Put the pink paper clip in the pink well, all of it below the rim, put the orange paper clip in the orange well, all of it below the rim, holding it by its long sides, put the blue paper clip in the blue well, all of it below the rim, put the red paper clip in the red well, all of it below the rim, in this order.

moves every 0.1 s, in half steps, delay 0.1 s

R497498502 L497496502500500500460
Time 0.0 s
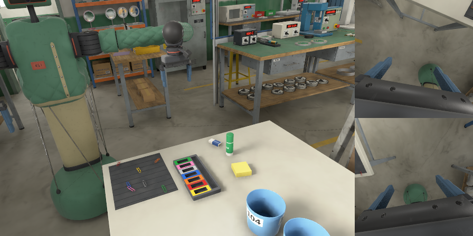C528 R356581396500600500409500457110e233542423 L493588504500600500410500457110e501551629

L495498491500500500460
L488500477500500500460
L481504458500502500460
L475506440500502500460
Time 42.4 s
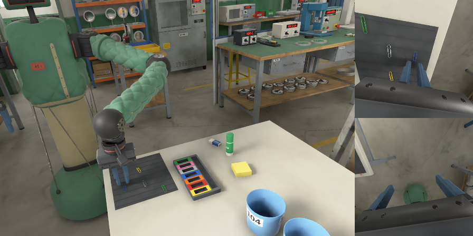C528 R356581396500600500409500457110e233542423 L445633398500600500403500478017e471571523

L501496502500586500500
L501500502500588500500e486504485
L498498501500586500500
L499496503500586500500
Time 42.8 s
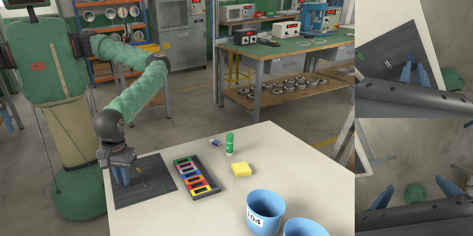C528 R356581396500600500409500457110e233542423 L445633398501600500409501542017e471569523

L499496503500586500500e487500482
L501496502500588500500
L499496503500588500500
L499496503500588500500
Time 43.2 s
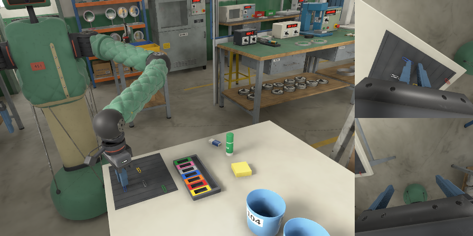C528 R356581396500600500410500457110e233542423 L445633398500600500451500587017e471568523

L499496503500588500500e486500481
L501496502500588500500
L501496502500586500500
L499498503500586500500e486504485
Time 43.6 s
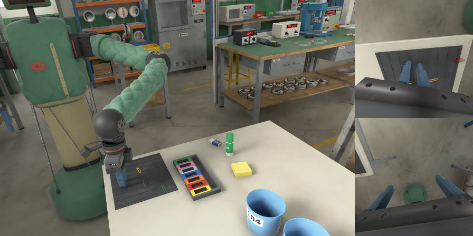C528 R356581396500600500410500457110e233542423 L445633398500600500505500600017e471567522

L498498501500586500500
L499496503500588500500
L499498503500588500500e487502487
L499498503500586500500
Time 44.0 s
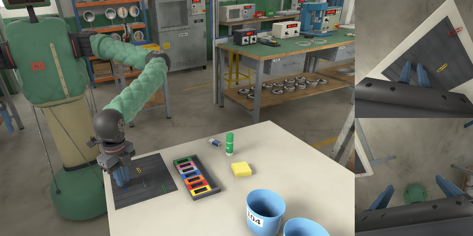C528 R356581396500600500410500457110e233542423 L445633398500600500568500573017e471566522

L499496503500570500500
L499496503500550500500
L501496502500528500500
hold
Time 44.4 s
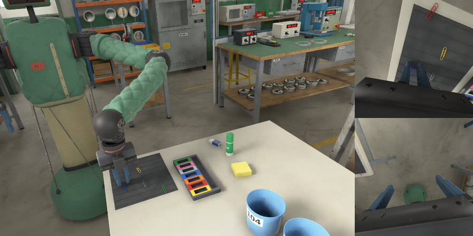C528 R356581396500600500409500457110e233542423 L445633398500600500593500536017e471566522

hold
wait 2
L498500501
L498504501498498501500
L498508501
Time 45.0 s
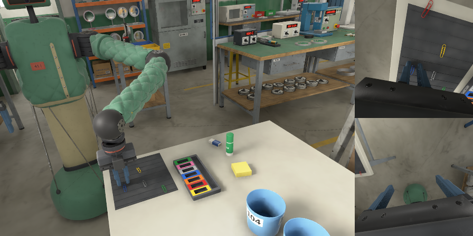C528 R356581396500600500410500457110e233542423 L445634398500600500594500535017e471566522

L499508503
L499508503
hold
L499496503
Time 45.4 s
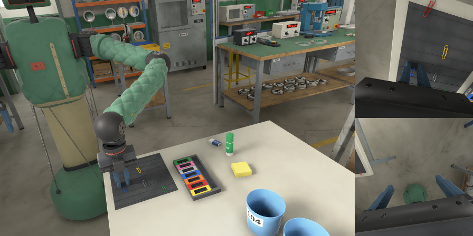C528 R356581396500600500409500457110e233542423 L445635398500600500594500535017e471567522

hold
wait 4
L499498503500500500497
L499498503500500500496
hold
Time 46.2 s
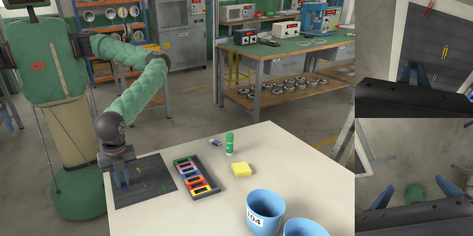C528 R356581396500600500410500457110e233542423 L445635398500600500594500535017e471567522

hold
L501496502500500500497
hold
L499496503500500500497
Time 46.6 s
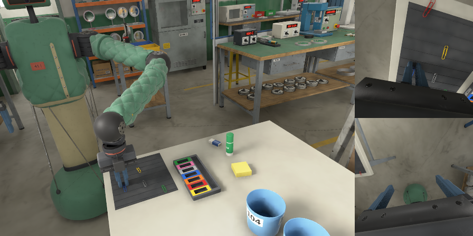C528 R356581396500600500409500457110e233542423 L445635398500600500594500535009e471567522

hold
hold
hold
L501490502
L501482502500498500500
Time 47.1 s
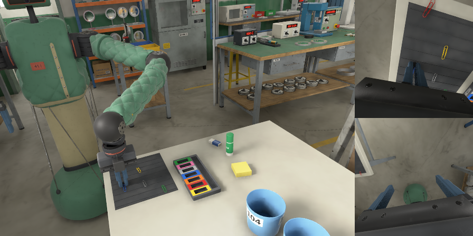C528 R356581396500600500410500457110e233542423 L445635398500600500594500535007e471567522

L501470502500486500500
L508464502500470500500
L533460503500452500500
L557462505500438500500
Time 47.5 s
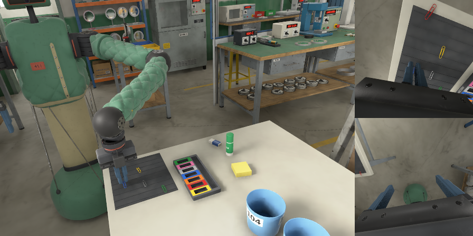C528 R356581396500600500410500457110e233542423 L447629398500600500588500548007e472565523

L586472506500430500500e500494500
L602486506500428500500e498498497
L612496507500430500500e496506498
L612498507499430498500e493510493
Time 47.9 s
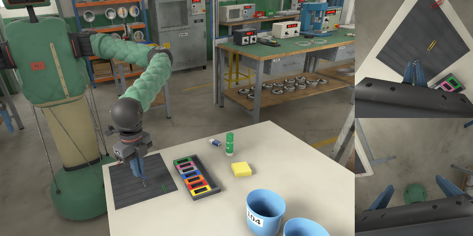C528 R356581396500600500409500457110e233542423 L465625399500600500554500584007e475563526

L613498508499430498500e491506489
L610498508499428498500e486504481
L593506506500428500500
L570516504500434500500
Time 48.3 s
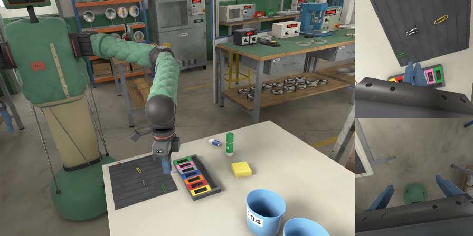C528 R356581396500600500409500457110e233542423 L488626400500600500506500600007e475563527

L544526503500444500500
L521526504501460497500
L507516503501478497500
L499504503499492498500
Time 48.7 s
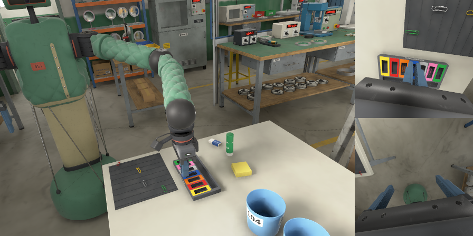C528 R356581396500600500410500457110e233542423 L496631400500600500472500596007e475566526

hold
hold
L498496501
hold
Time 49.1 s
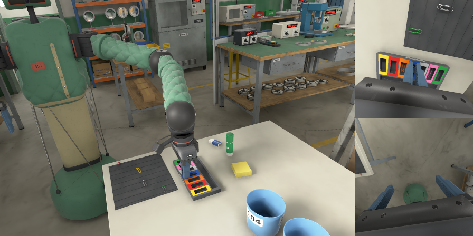C528 R356581397500600500410500457110e233542423 L497632400500600500468500595007e475566526

L498496501500500500507
hold
hold
hold
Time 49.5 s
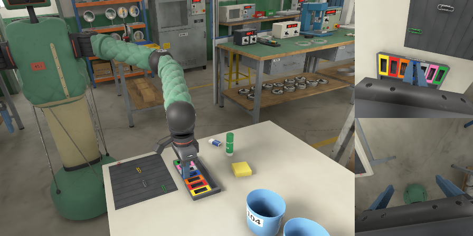C528 R356581396500600500409500457110e233542423 L497632400500600500468500595014e474566526

hold
hold
L491484505500488500512
L480472510500472500500
L459470518500456500500e499498498
